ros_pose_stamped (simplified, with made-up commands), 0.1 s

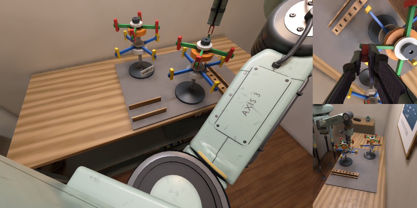R 814 -8 339, 0 1 -100, -99 10 0, 12. Base. Camera 225 24 537, 56 19 -81, 33 -95 0
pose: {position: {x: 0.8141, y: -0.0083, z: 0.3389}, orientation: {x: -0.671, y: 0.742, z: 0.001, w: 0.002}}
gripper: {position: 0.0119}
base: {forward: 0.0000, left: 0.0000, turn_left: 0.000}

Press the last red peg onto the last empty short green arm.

pose: {position: {x: 0.8143, y: -0.0061, z: 0.3309}, orientation: {x: -0.671, y: 0.742, z: 0.011, w: -0.008}}
gripper: {position: 0.0001}
